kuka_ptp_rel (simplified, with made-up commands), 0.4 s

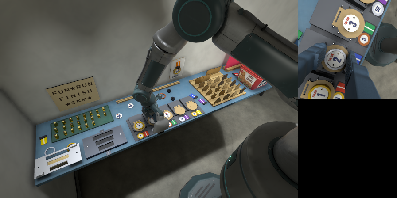R joints -15 62 97 -22 35 -48, 529 76 36, -14 -26 -96, -98 15 10, 44. Torso joints 211. Base. Camera 195 440 733, 51 -46 -73, -67 -74 0

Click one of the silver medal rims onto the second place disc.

PTP_REL {A1 0.00, A2 -0.07, A3 0.03, A4 -0.01, A5 0.04, A6 0.02}
GRIP(59.3)
